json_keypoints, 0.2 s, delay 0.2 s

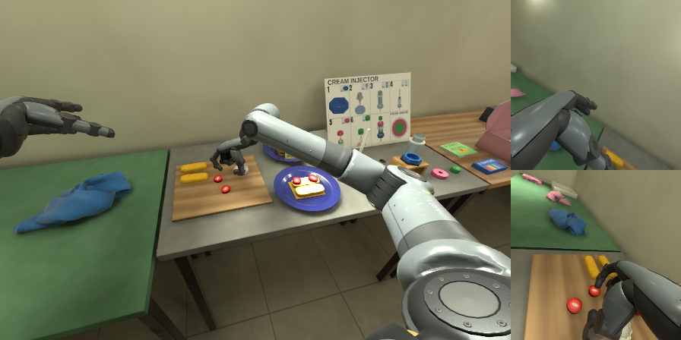R 643 -160 70, -16 15 -98, 80 61 -3, 24, tips 18 19 107, 26 74 109, 6 44 75, -13 40 66. L 573 111 332, 49 -70 -52, -84 -55 -5, 96, tips 17 13 122, 29 -106 123, 6 -107 125, -18 -107 121. Base. Head -23 39. Camera 128 -34 503, 71 -31 -63, -40 -92 0
{"right": {"points": [661.6, -177.7, 187.3, 625.6, -172.8, 70.9, 660.2, -146.4, 69.4], "thumb": [17.7, 18.7, 107.3], "index": [26.4, 73.9, 108.9], "middle": [5.6, 43.7, 74.6], "ring": [-13.1, 40.4, 66.4]}, "left": {"points": [514.1, 195.3, 394.4, 524.4, 79.7, 328.9, 621.3, 143.1, 335.0], "thumb": [16.8, 12.6, 122.0], "index": [29.1, -106.0, 123.5], "middle": [5.6, -106.9, 124.6], "ring": [-18.0, -107.0, 121.0]}, "base": [0.0, 0.0, 0.000], "head": [-0.406, 0.683]}

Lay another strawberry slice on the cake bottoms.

{"right": {"points": [644.1, -160.4, 177.1, 615.2, -162.5, 58.6, 650.9, -137.7, 57.5], "thumb": [17.9, 18.9, 107.3], "index": [26.7, 73.6, 108.5], "middle": [5.6, 43.7, 74.1], "ring": [-13.2, 40.4, 65.7]}, "left": {"points": [514.4, 195.5, 394.3, 524.7, 79.9, 328.7, 621.7, 143.3, 334.8]}}
